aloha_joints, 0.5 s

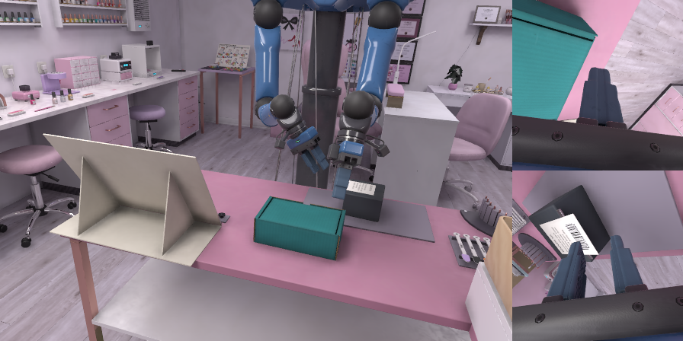R joints -23 10 101 33 -91 -127, 471 78 128, 6 61 -79, -38 -72 -59, 30. L joints -5 34 75 2 -80 -73, 732 153 167, 48 -7 -88, 86 22 45, 0. Torso joints 708. Base. Camera 1536 164 546, -89 -25 -39, -28 96 4
[-0.087, 0.598, 1.308, 0.027, -1.402, -1.276, 0.00, -0.395, 0.177, 1.771, 0.573, -1.590, -2.221, 0.32, 0.708, 0.000, 0.000, 0.000]

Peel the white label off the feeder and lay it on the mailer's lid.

[-0.160, 0.718, 1.075, -0.057, -1.276, -1.455, 0.00, -0.361, 0.143, 1.792, 0.737, -1.507, -2.566, 0.32, 0.708, 0.000, 0.000, 0.000]
